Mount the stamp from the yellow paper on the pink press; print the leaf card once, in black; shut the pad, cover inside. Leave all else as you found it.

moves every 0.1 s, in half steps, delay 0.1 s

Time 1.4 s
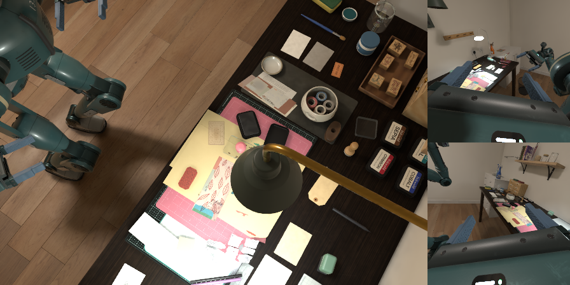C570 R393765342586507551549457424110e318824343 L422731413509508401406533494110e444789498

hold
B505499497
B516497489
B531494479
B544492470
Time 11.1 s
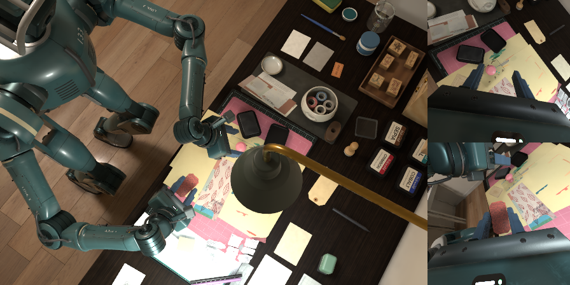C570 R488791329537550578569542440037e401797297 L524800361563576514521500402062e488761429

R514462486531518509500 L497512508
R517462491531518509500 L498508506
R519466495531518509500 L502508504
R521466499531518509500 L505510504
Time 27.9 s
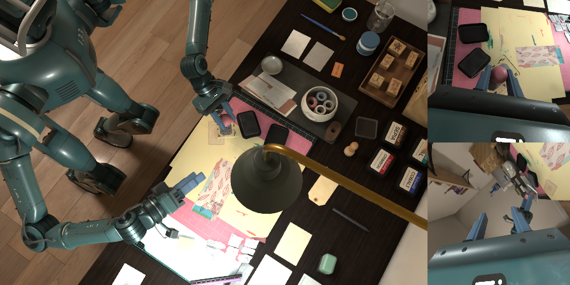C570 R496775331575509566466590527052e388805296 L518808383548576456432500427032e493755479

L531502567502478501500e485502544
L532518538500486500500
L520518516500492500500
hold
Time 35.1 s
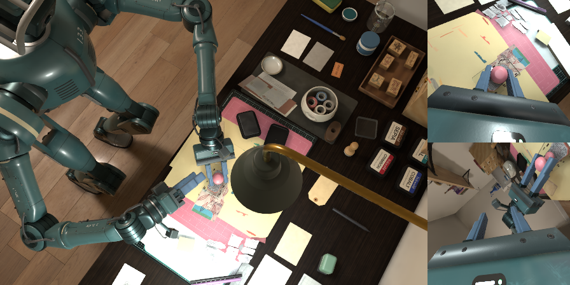C570 R496775331575509566466590527052e387804296 L510815337515576437403500477032e493761444

L478482570502498501500e508474567
L481488554e504484554
L489494530
L497498510500500500500
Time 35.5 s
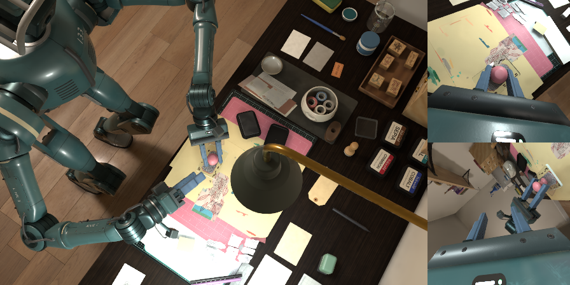C570 R496775331575509566466590527052e387804296 L506811350516576437403500476032e495756457

hold
hold
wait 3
L508502503500488500500
L515504507500476500500
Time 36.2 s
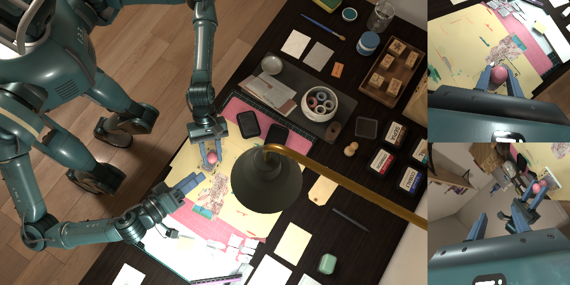C570 R496775331575509566466590527052e387804296 L505811350516576437403500476032e495755459

L519504508500468500500
L523504510500464500500
L521504512500464500500
L521504512500464500500
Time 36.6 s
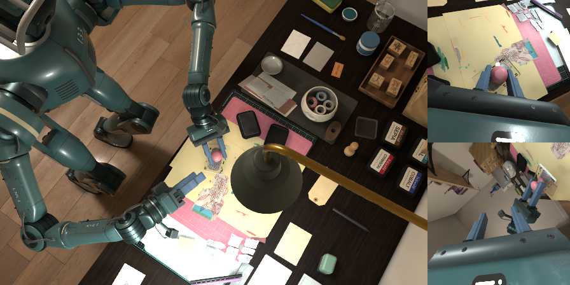C570 R496775331575509566466590527052e387804296 L510812353531576443412500452032e495755457

L521504512500464500500
L521504512498462499500
L520504513498464499500e499500479
L520506513500464500500e498496480
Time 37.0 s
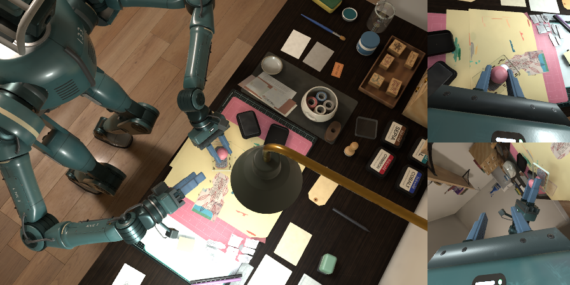C570 R496775331575509566466590527052e387804296 L515813355545576453428500430032e495757455

L522506514499464502500
L520508513499462502500
L520500513500464500500
L517504514502464501500
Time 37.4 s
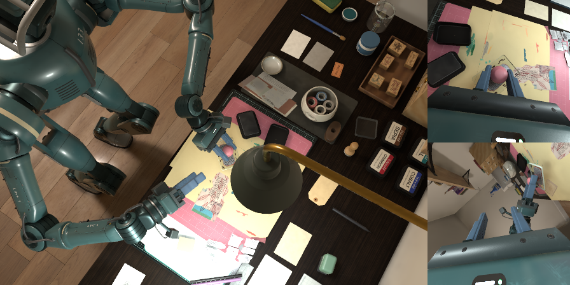C570 R496775331575509566466590527052e387804296 L519814358556576467450499413032e494757450

L519506515500464500500
L517506514500464500500
L517504514500464500500
L517504514500462500500
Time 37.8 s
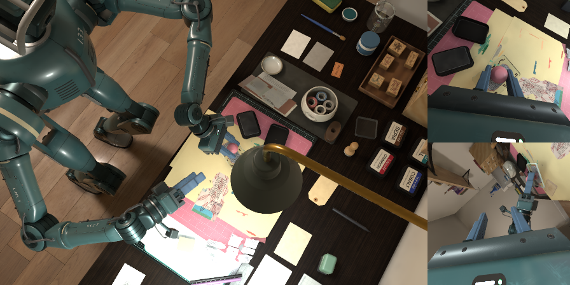C570 R496775331575509566466590527052e387804296 L523815361563576483475500403032e493758444

L517506514500464500500
L516506515500464500500
L516504515500464500500
L514506514500466500500
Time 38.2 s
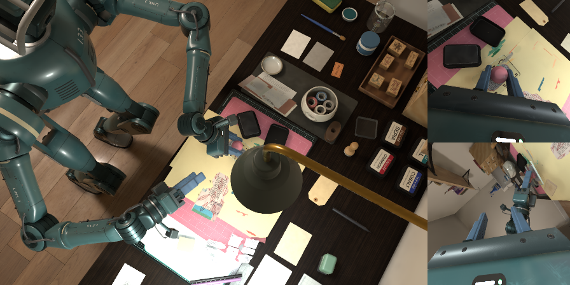C570 R496775331575509566466590527052e387804296 L527816364565576501502500400032e491760438

L514510511500470500500
L511518509500476500500
L506528505500486500500
L503532502
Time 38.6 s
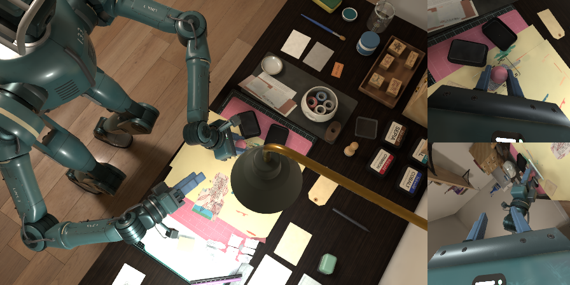C570 R496775331575509566466590527052e387804296 L529818366563576514521500402032e489762432

L500522500
hold
hold
hold
hold
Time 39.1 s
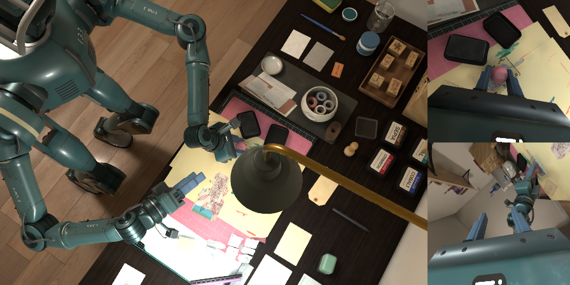C570 R496775331575509566466590527052e387804296 L529823367563576515523500403032e489765431

L500500500500500500540
L500500500500500500540
L500500500500500500540
L500500500500500500540
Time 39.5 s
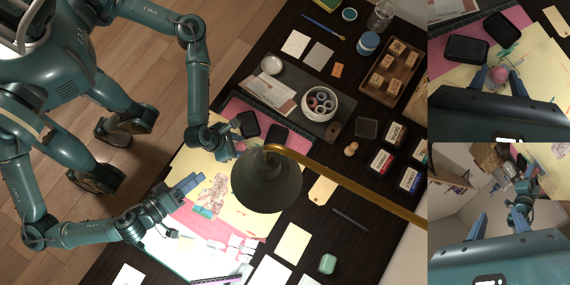C570 R496775331575509566466590527052e387804296 L529823367563576515523500403052e489765431

L500500500500500500540
hold
hold
hold
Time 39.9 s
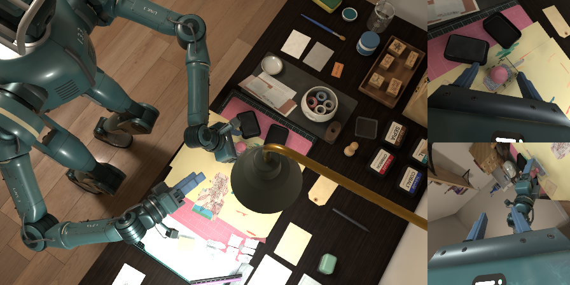C570 R496775331575509566466590527052e387804296 L529823367563576515523500403088e489765431

hold
hold
L496482502
L491450505500502500500e507462511
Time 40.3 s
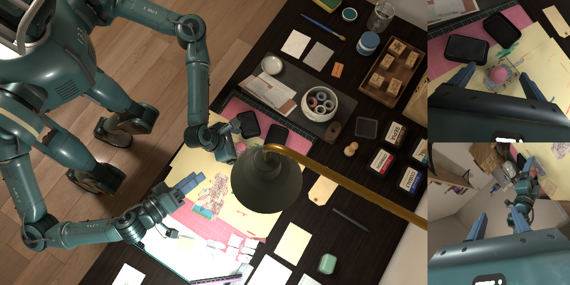C570 R496775331575509566466590527052e387804296 L529823367563576515523500403096e489765431

L470436515499508502500e515454530
L440452531500516503500e518466555
L417476544499522504500
L409490548499526504500
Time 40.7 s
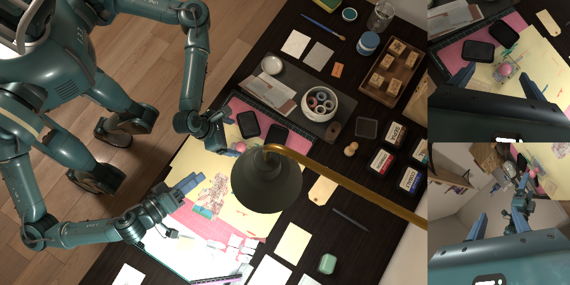C570 R496775331575509566466590527052e387804296 L520812371563577509514500401096e491758438

L424502542502522504500
L451520533502516504500
L478526521500510503500
hold
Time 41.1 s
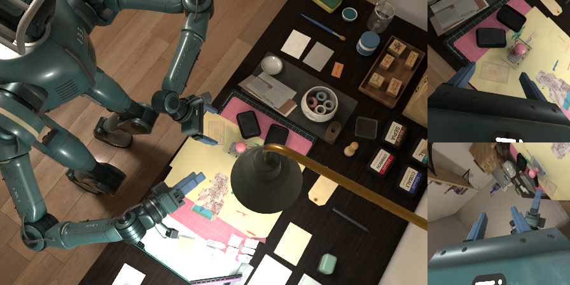C570 R496775331575509566466590527052e387804296 L507813379562579500500500400096e494757449

hold
L500500500
hold
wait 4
L511522499
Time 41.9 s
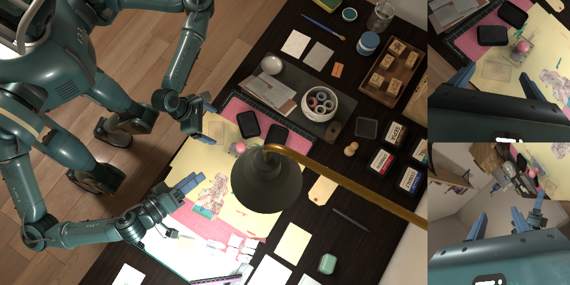C570 R496775331575509566466590527052e387804296 L506814380562579499499500400096e494758451

L522546497500498500500
L521554499
L510544500
L503526500
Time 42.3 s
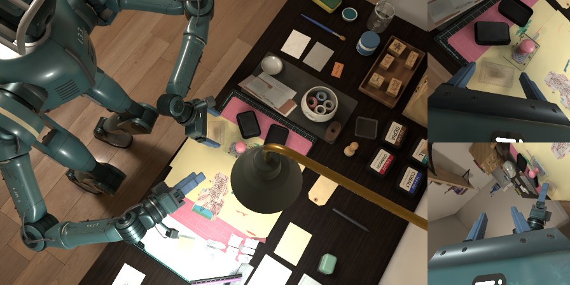C570 R496775331575509566466590527052e387804296 L510822380562579500500500400096e494762451

hold
hold
hold
hold
L500500500500500500484
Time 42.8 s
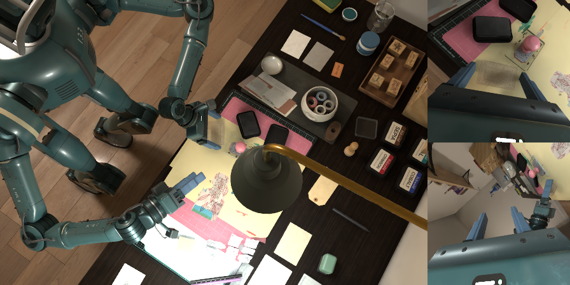C570 R496775331575509566466590527052e387804296 L510825380562579500500500400096e494764450

hold
hold
hold
hold
hold
